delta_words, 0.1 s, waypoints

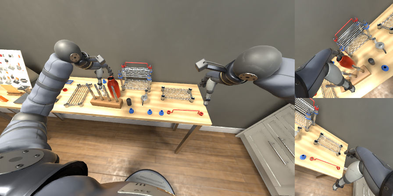R 249 305 309, 0 100 0, 24 0 97, 96, tips 15 -12 123, 21 106 124, 4 106 125, -13 107 122, -28 104 102. L -230 336 442, 0 100 0, -24 0 -97, 96, tips 15 12 123, 23 -106 124, 6 -106 125, -10 -40 71, -21 -38 66. Camera 575, 0 74 68, 100 0 0

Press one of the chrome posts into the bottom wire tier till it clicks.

R right 0 L left 4 away 2 close 7t500491501i500512501m500509500r500500495l500499494
